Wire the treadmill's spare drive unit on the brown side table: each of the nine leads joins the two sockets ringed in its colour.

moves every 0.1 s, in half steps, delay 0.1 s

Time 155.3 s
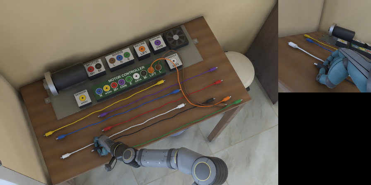C570 R452857320450586487455487588002t516528589i515548591m505536560e549775285

R501484504t500509497i501492496m500500497
R501466508502500498500t500507497i501493497
R507442519509498491500t500504498i501496498m500500497
R511424533515496480500
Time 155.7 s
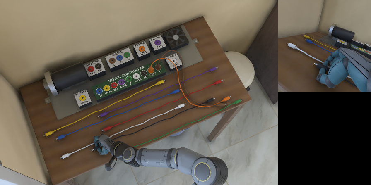C570 R452854321451586488454486588002t515528590i515548591m506536557e548769283

R515410550520496471500m500500497
R519400564525496464500
R525396573527496460500
R531394578529496460500m500501499
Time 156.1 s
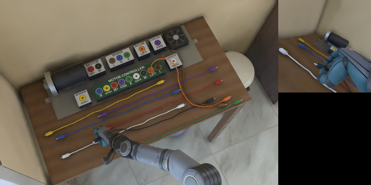C570 R456840330466594497450484585002t515528590i516548591m506536554e533750270

R546400580529496460500t501506498i501494498
R564412582529496462500t501507497i501493497m500501499
R586434577529496460500t501508496i501492496
R602456574529496460500t501509496i502491495
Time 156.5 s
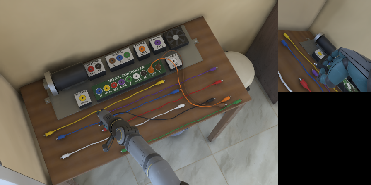C570 R466823345491599514443483580002t515528590i515548592m506538553e520743259

R611472569528496458500t501511495i502490494
R617482566529496460500
R617484566528496458500t501513494i501488493
R619486566529496460500
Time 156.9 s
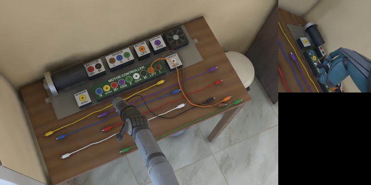C570 R483819355510595528438484577002t515528590i516548592m506538553e520743258

R613488569528496458500
R608488575529496460500
R582494591529496460500
R554500609529496460500
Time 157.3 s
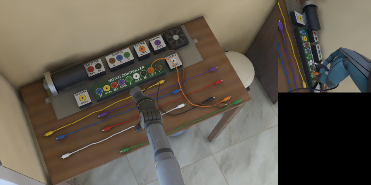C570 R502817368531585544432487573002t515528590i515548592m506538553e521745262

R513512621529496460500
R481520624528494458500
R460538613530494457500
R453558598530494457500
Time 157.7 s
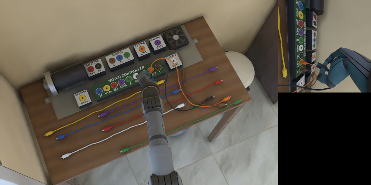C570 R505819390549565558428493569002t515528590i515548592m506538553e507756275

R460576570529496462500
R472584544524496468500
R483580521517496479500
R493568507
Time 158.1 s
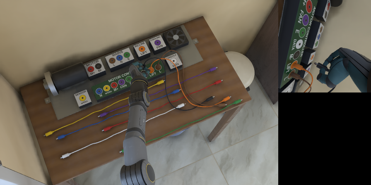C570 R500830400558548566425498567002t515528590i515548592m506538553e490774282

R498546500t502509496i502492496
Rt501506498i501495498
hold
Ri500494497
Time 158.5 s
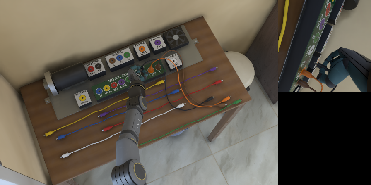C570 R499837400558544568425498566002t516528590i516548592m506538553e488779282

Rt501506497
hold
hold
hold
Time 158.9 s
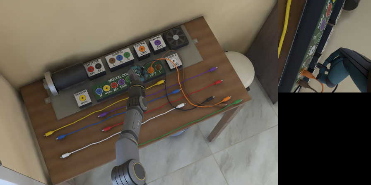C570 R499838400558544568425498566002t516528590i515548592m506538553e488779282

R507510503
R509520507e508514511
R509526507e508516511
R507522505e503516510
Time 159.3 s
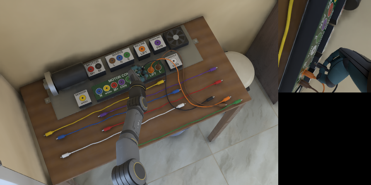C570 R500839401558544568425498566002t516528590i515548592m506538553e489780284

R502516502e501510504
R502512500e498508502
R500510498e498506502
R500510498e496506501
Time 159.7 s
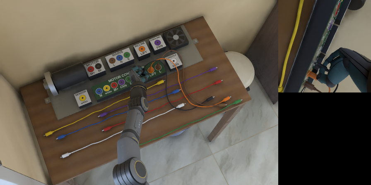C570 R501842401558544568425498566002t516528590i515548592m506538553e489782284

Re496506501
R500506500500500498500t501508496i501492496
R500506500t502509496
Rt502510495i502490494
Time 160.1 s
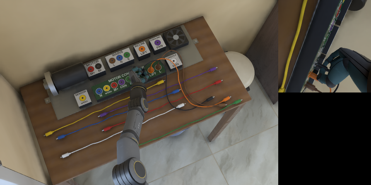C570 R500843401558544568425498566002t515528590i515548592m506538553e488782284

Rt502511495i502489494
Rt502513494i502488493
R502506500503500504500t503520488i504482487m500500501
R506512499505500507500t505527479i505475477
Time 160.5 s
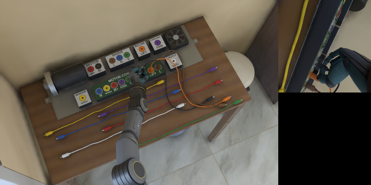C570 R500843401558544568425498566002t515528590i518548593m506538553e488783284

R508518499510500511500t505528478i504474475
R506522501510500513500t506528478i506474476
R504524501510502511500i507474476m500500499
R504524499507500509500e505512507
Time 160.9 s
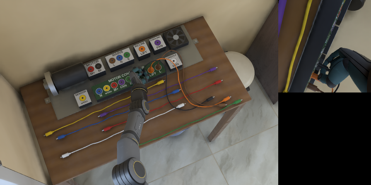C570 R501845400556543571425490565001t514529590i515548592m506538554e488784285

R502522502
R500522502501500504500
Rt506526479i507473475
hold
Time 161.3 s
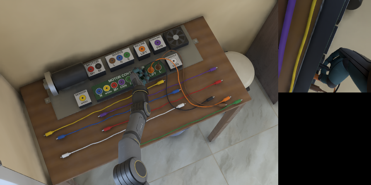C570 R501845400554543572425485565001t513530590i515549592m506538553e489784285

hold
hold
R500506502495500495500t504515491i504483489
R500496502493500491500t501500500i500499500
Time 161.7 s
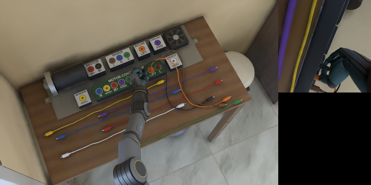C570 R501845400555543572425487565001t511530590i515549592m506538553e489784285

R500492502490500489500t500499500i500501500
R502488500t500499500i500502500
R497474496495500495500t500498500i500502500
R490456487498500498500i500502500
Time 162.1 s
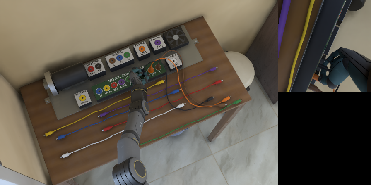C570 R500844400556544570425492565004t512528590i515551593m506538553e488782284

R480434477497498505500t501494500i499506499m500499504
R473416467496496513500t502495500i499505499m500500505
R470406460491494523500t502497500m500500505
R463406455487490534500m500500505
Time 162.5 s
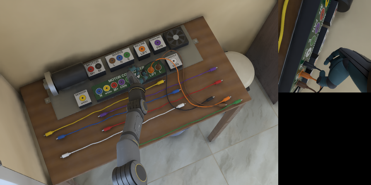C570 R496832396553548570424490564011t513523590i514556592m506537557e490770279

R453420442484486541500m500500504
R441440430482484543500m500500504
R430462419480484541500i500499500
R425480414475484540500
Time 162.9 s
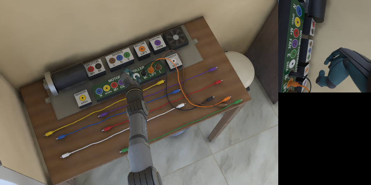C570 R485821383532567567423477559011t514523590i514556592m506537562e503755272

R423490412471486540500
R423496412469486539500
R423498412467490537500
R423500412465492535500
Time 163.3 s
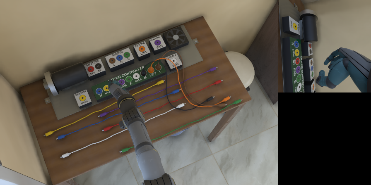C570 R472821368511582556424471558011t514523590i514556592m506537562e512748267

R423500412462494534500
R425500412462498534500
R425500412460500532500
R423502412460504530500
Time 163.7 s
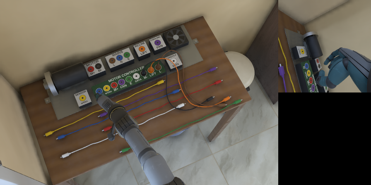C570 R461821354496592539429470563011t514523590i514556592m506537562e519745264

R423502412458506528500
R423502412457508526500
R423502412457510526500
R425506414459512524500
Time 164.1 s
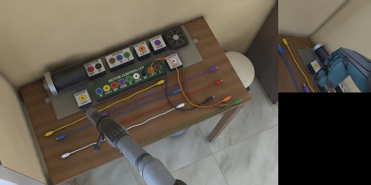C570 R446821337481597514437476574011t514523590i514556592m506537562e520744262

R425520416459516524500
R430536419459518524500
R439558428461518524500
R449576441461518524500
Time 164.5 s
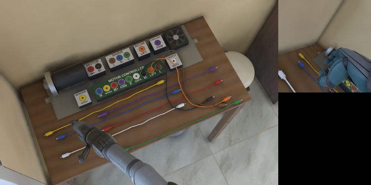C570 R435826324470595497446486583011t514523590i514556592m506537562e515744261

R461588453461520524500
R469590466463522522500
R478584473472518516500
R483572478481512511500
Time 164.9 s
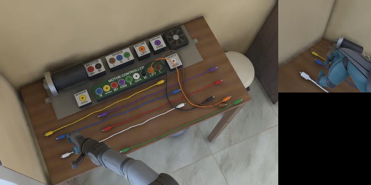C570 R429841317457588482457498590011t514523590i514556592m506537562e511750269

R490548485
hold
hold
hold
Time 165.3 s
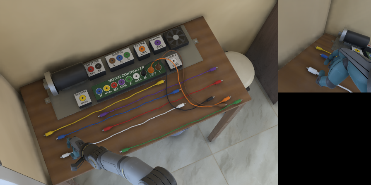C570 R427847315455587479459501591011t514523590i514556592m506537562e509752272

hold
R487512496
R473526492
R466540489
R472546490
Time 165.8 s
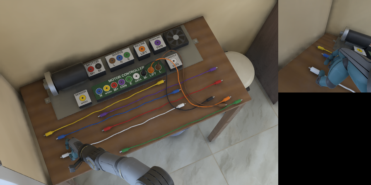C570 R424850314455587479459501591011t514523590i514556592m506537562e505754273

R485544494
R493538497
R498524500
R500512500
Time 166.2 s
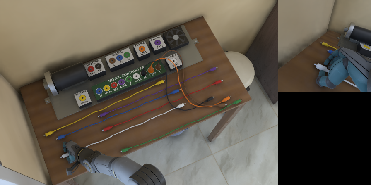C570 R422857313455587479459501591011t514523590i514556592m506537562e501758275

hold
Ri500501500
Rt501500501
hold
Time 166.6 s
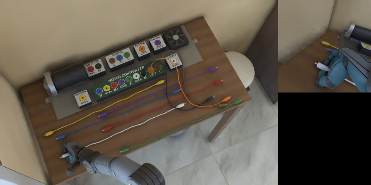C570 R422857313455587480459500591010t514523590i515556591m506537562e501758275

hold
hold
Rt500504500i500496500
R500500500
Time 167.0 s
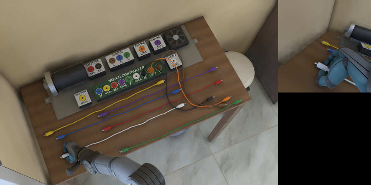C570 R422857313455587479459500591008t515525591i515554591m506537562e501758275

Rt500504500i501495500
Ri501495500
Ri501495500
Rt500497500i499500500
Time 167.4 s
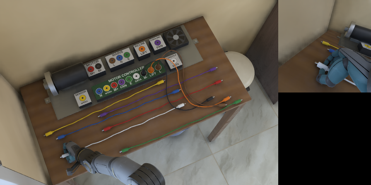C570 R422857313455587479459500591004t515527591i515550592m506537562e501758275

Rt500502498i500497498m500500499
Rt500508496i501493496m500500497
Rt501511494i502490494
Rt501508496i502493496m500500497
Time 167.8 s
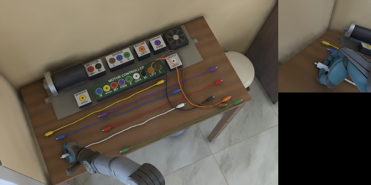C570 R421857313455587479459501591002t515528589i515548591m506537560e501758275

R502490502t501505499i501495498m500500497
R503474504t500504500
R508454511506498497500t500504499m500500497
R515434522513492492500
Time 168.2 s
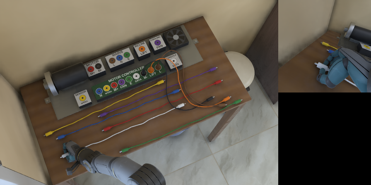C570 R422854313455587480459500591003t515528590i516548591m506537557e502757274

R523418535520486487500m500500498
R533406550528482482500m500500498
R541400561531480479500
R548398568535480479500
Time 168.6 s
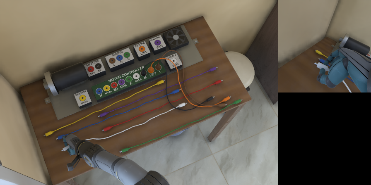C570 R427840321464593489451491587003t515528590i516548591m506537554e506750267

R557404571535480479500m500501498
R569414571537482478500
R583432571537484477500
R596450567537484477500
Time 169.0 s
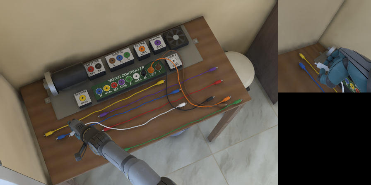C570 R438825333476597506440481578003t515528590i516548591m506538552e514746263

R606466564537486477500
R614478562537488477500
R616484560537490475500
R617488558537492475500
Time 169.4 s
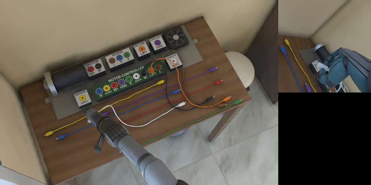C570 R456820344489596526431474568003t515528590i516548591m506538552e523744262

R617488558536494473500
R617490558536498471500
R617488558536500471500
R617488558534502469500
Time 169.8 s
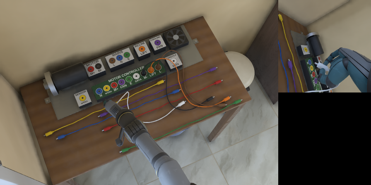C570 R478818356505588548425472560003t515528590i516548591m506538552e528743260

R616490560532504467500
R611492567531508465500
R591494582529510463500
R561498600527512462500t502506497
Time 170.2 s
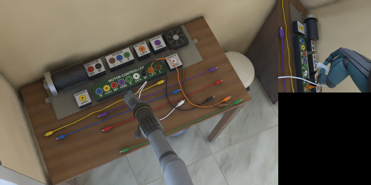C570 R494817366520577560422476558003t515528590i516548591m506538552e526744261

R527508615523512462500t502507497i501493497
R491516622521514461500t501508496i501492496
R468532616520514459500t501509496i502491495
R454550604520514457500t501511495i502490494
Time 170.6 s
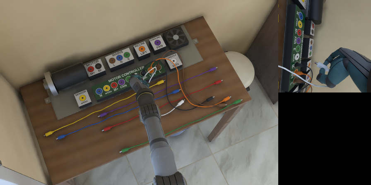C570 R497820388543561566423487562002t516528590i516548591m506538552e511752273

R455566579518512457500
R465578551515510464500t501512495i501489494
R476578528512506472500i502489494
R487572510
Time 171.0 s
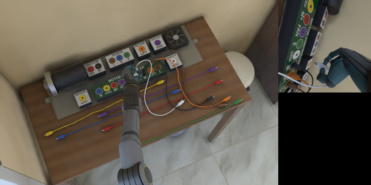C570 R492830396557547568424497565002t515529590i520548591m506538552e489771279

R494556503t502510496i498490495
Rt502506498i498493497
Rt502505498i498494497
Ri499494497
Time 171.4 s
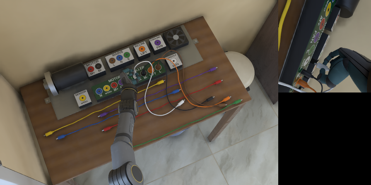C570 R492837397558544568425498566003t515528590i515548592m506538552e486777280

R500502500i501495497
hold
R502502500
R504506501
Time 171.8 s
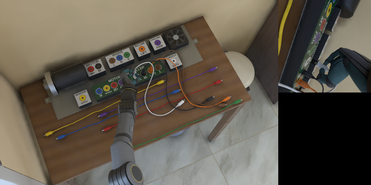C570 R491838397558544568425498566003t516528590i515548592m506538552e486777280

R507512505
R509516507
R509516507
R507516505
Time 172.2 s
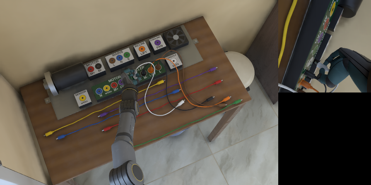C570 R493840397558544568425498566003t516528590i515548592m506538552e486778281

R505516503
R502514502
R502510500
R500510498
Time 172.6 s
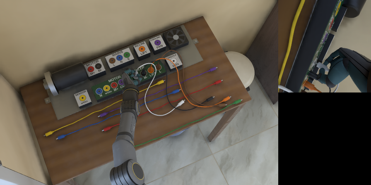C570 R493842398558544568425498566003t515528590i515548592m506538552e487780282

R500510498
R498510498498500498500i501494497
Rt502507497i502492496
Rt502508497i502491495
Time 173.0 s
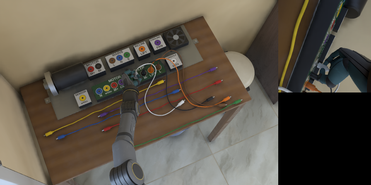C570 R493843398558544568425498566003t515528590i515548592m506538552e486780282

Rt502509496i502490494
Rt502511495i501489493
Rt503512495i502488493
R504506499500500502500t504519490i502482487m500499501
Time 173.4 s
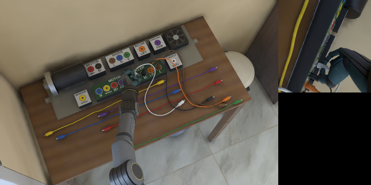C570 R492843398558544568425498566002t515529590i519548592m506538552e486781282

R506504499502500502500t505527481i503475477
R506506501505500505500t506527480
R504512499505500507500t506528480
R504518499507500509500i507475478m500501500
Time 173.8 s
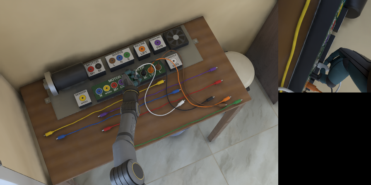C570 R493844398557544569425494566000t514529590i516548591m506537553e487780282

R504524499507500509500
R504526499507500509500
R504528499505502507500
R504524499505502505500
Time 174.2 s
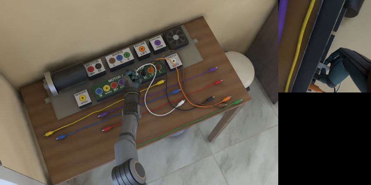C570 R493845398555543571425487565000t513530590i515548591m506538553e488781283

R502520500
R502520502t507526480
hold
hold
